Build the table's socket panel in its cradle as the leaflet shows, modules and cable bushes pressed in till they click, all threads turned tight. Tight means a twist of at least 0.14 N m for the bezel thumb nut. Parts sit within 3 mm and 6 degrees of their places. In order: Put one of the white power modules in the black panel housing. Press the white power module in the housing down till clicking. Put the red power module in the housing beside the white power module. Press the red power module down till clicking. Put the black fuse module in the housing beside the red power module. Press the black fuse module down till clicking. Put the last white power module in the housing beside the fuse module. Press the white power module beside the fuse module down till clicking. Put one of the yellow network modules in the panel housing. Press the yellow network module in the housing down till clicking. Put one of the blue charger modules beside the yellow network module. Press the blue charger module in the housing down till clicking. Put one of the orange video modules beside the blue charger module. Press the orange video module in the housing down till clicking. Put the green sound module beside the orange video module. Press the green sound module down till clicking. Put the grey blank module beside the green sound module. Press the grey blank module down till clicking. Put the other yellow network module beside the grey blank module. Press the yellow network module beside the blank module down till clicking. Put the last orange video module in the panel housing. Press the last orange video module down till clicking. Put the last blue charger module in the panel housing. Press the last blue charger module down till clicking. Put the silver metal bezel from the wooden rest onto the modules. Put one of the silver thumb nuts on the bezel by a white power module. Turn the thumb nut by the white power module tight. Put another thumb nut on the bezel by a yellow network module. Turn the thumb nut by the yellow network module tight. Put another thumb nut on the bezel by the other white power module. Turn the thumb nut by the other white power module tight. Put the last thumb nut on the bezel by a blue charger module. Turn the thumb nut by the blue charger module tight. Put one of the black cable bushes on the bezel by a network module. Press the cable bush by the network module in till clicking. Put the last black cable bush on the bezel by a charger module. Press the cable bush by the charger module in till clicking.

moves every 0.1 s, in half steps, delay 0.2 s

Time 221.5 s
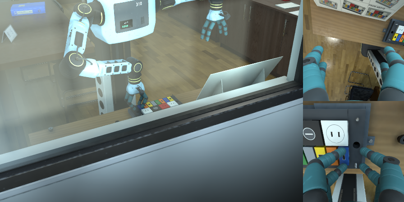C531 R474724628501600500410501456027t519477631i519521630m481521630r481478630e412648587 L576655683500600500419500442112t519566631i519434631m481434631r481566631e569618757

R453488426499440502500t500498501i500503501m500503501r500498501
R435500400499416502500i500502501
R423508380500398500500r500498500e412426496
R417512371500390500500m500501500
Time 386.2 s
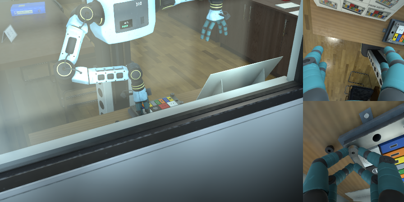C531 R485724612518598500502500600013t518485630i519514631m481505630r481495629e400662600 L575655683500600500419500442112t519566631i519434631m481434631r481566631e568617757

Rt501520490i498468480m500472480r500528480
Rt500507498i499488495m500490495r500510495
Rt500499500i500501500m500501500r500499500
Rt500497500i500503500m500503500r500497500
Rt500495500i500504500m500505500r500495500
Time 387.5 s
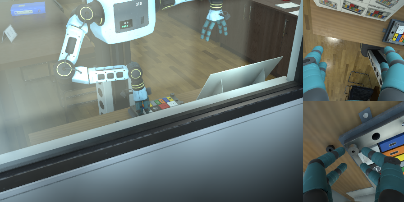C531 R485721612518598499504500600030t519477631i519523631m481522631r481478631e400662600 L576655683500600500419500442112t519566631i519434631m481434631r481566631e568617757

R497470500i500499500
hold
R499496502
hold
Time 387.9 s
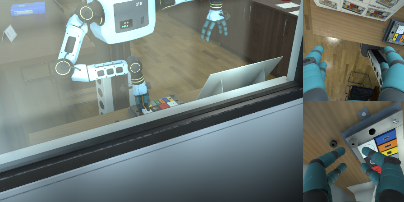C531 R485715611518598499504500600030t519477631i519523631m481523631r481477631e400660599 L576655683500600500419500442112t519566631i519434631m481434631r481566631e568617757

hold
Re503494492
Re508474473
Re514452455
Re520434445
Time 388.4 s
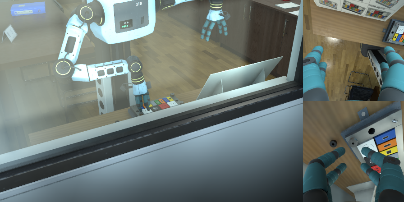C531 R485715612518598499504500600029t519477631i519523631m481523631r481477631e400659597 L576655683500600500419500442112t519566631i519434631m481434631r481566631e568618757

Re524428445
Re529424449
Re532422454
R498498499e536422460
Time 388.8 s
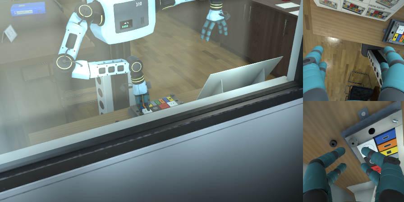C531 R485715612518598499504500600029t519477631i519523631m481523631r481477631e404647588 L576655683500600500419500442112t519566631i519434631m481434631r481566631e568618757

Re540422465
Re546420470
Re552416475
Re557414481
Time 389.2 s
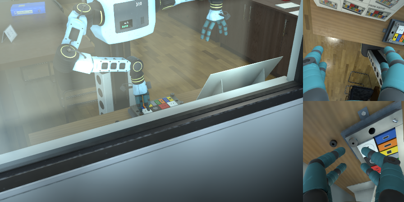C531 R485715612518598499504500600029t519477631i519523631m481523631r481477631e411634581 L576655683500600500419500442112t519566631i519434631m481434631r481566631e568618757

Re551428489
R496498499
hold
hold
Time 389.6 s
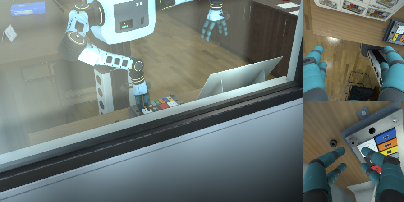C531 R485715611518598499504500600029t519477631i519523631m481523631r481477631e419621579 L576655683500600500419500442112t519566631i519434631m481434631r481566631e568618757

hold
hold
R483494487500498500500
R463490466e440500502
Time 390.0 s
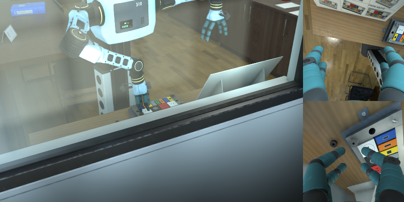C531 R485715611518598499504500600029t519477631i519523631m481523631r481477631e419621579 L575655683500600500419500442112t519566631i519434631m481434631r481566631e568618757

R432494438499496502500e394510510
R406504415500494503500e370512522
R388512399499492504500e360508534
R381516392499492504500
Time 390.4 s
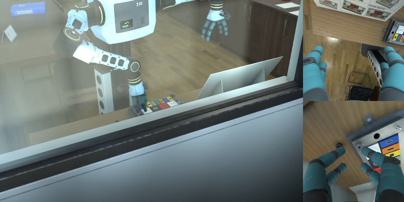C531 R478714604517599500502500600029t519477631i519523631m481523631r481477631e404621580 L576655683500600500419500442112t519566631i519434631m481434631r481566631e568618757

R380518390499492504500
R379518388499492504500
R379516388498492503500
R379518388498492503500
